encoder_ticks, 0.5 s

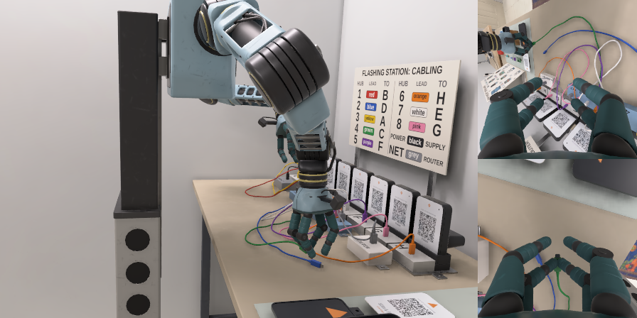R joints 16 72 -67 129 37 -71 -131, 262 -276 71, 4 -9 -100, -96 -26 -1, 17, tips 19 -16 131, 19 17 131, -19 7 128, -19 -6 128. L joints 16 61 -42 128 85 -56 -47, 333 84 216, -1 -70 -71, -1 71 -70, 44, tips 18 30 131, 19 -30 131, -19 -30 131, -19 30 131. Torso joints 841. Base. Camera -68 -1040 407, 20 96 -18, 98 -20 3
2231,2872,1283,3518,2468,1244,558,17,19,-16,131,19,17,131,-19,7,128,-19,-6,128,2227,2743,1568,3502,3020,1407,1513,44,18,30,131,19,-30,131,-19,-30,131,-19,30,131,841,0,0,2048

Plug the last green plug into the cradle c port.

2282,2790,1353,3499,2665,1286,558,17,19,-16,131,19,16,132,-19,-8,120,-19,8,120,2230,2726,1556,3501,2996,1407,1527,44,18,31,131,19,-30,131,-19,-31,131,-19,30,131,841,0,0,2048
